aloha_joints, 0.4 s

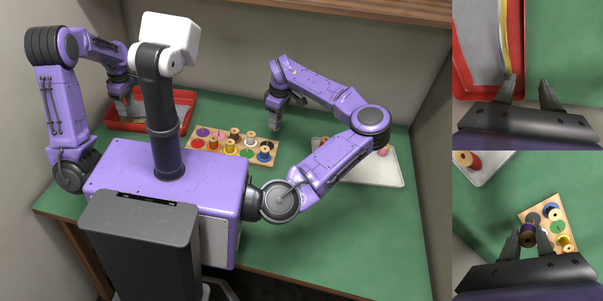R joints 121 47 65 100 77 103 128, 508 -214 924, 0 -1 -100, -93 38 0, 32. L joints 162 8 -6 109 10 -62 96, 468 314 927, 0 0 -100, -99 12 0, 48. Torso joints 635. Base. Camera -422 -210 1699, 69 12 -71, 19 -98 2
[2.835, 0.145, -0.109, 1.902, 0.166, -1.078, 1.673, 0.51, 2.111, 0.822, 1.131, 1.750, 1.349, 1.799, 2.228, 0.34, 0.635, 0.000, 0.000, 0.000]

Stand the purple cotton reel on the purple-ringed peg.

[2.835, 0.145, -0.109, 1.902, 0.167, -1.079, 1.672, 0.51, 2.036, 0.586, 1.213, 1.660, 1.405, 1.748, 2.240, 0.23, 0.635, 0.000, 0.000, 0.000]
